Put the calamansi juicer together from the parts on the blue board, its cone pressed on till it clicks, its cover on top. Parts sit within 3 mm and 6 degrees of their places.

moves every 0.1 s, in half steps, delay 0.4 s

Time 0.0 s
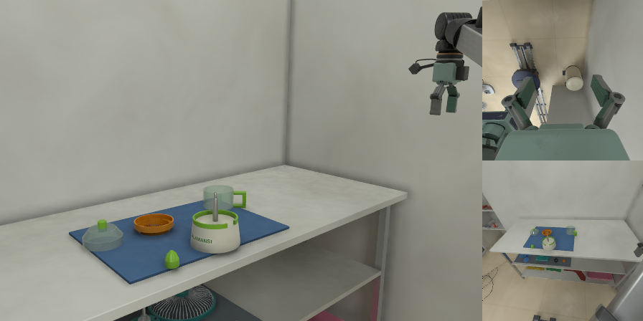C512 R637527533500600500573500568096e636479510

hold
B504500500
B516500500
B532500500
B547499500
B556499500
B561500500
B560500499
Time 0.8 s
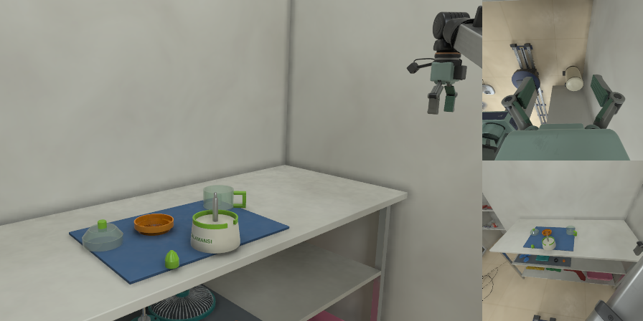C512 R633527537500600500573500568096e633479514

B555499499
B544499500
B530500500
B513500500
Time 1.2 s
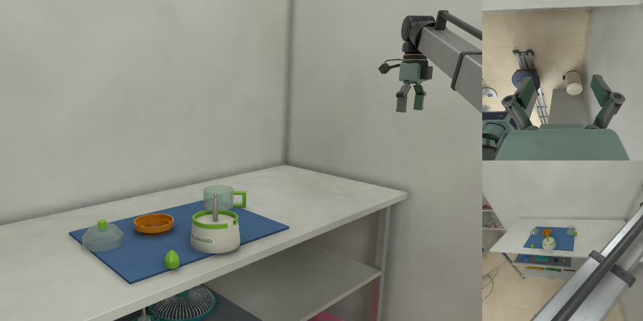C512 R616527555500600500573500568096e616479531

hold
hold
hold
hold
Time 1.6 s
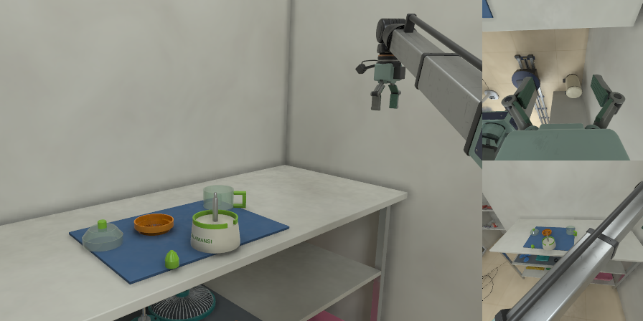C512 R607528566500600500573500568096e607479542

hold
hold
R494502501
R486504502
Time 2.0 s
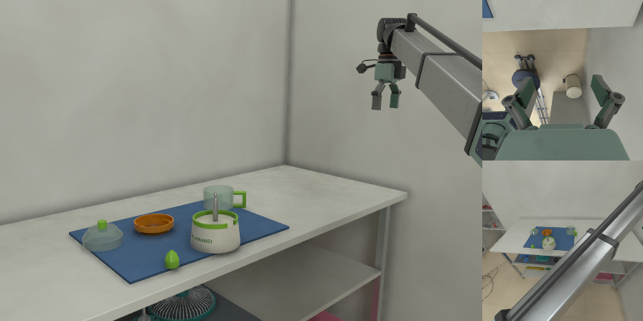C512 R608528565500600500573500568096e608479541

R462512503500498500500
R436520506500494500500
R402532508500486500500
R378542512500480500494
R363548514500474500500
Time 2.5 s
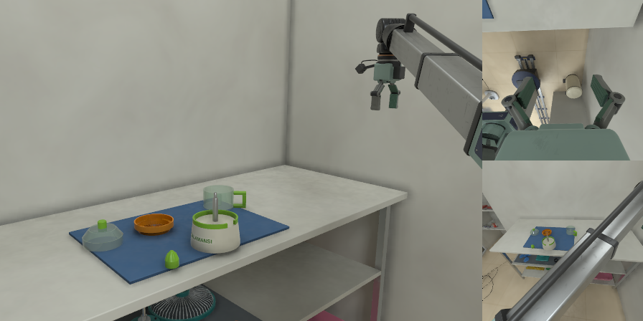C512 R606528565500600500573500568096e606480541

R355552515500470500484
R351554515500468500500
R351556515500466500484
R353556515500466500500
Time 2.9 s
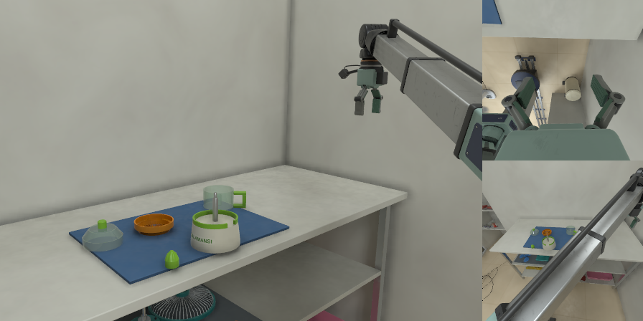C512 R590533567500600500567500574096e592484543

R353560515500466500490
R352562513500466502500
R352564513500466502491
R354566513500466502500
